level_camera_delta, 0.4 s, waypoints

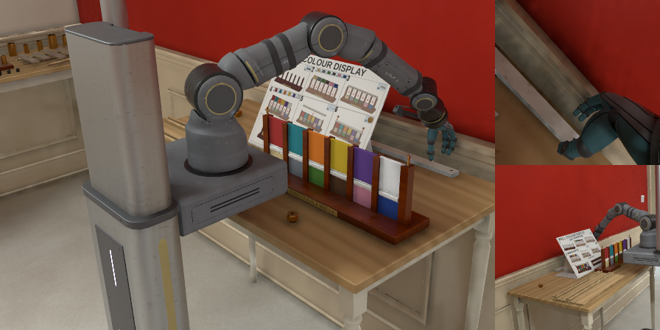R 469 627 1423, 0 100 0, 78 0 62, 47, tips 12 9 105, 18 69 105, 3 69 105. Base. Camera 1461, -2 41 91, 100 5 0

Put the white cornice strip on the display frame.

R499531517500501499486t501510499i500493499m500495499 B500500499
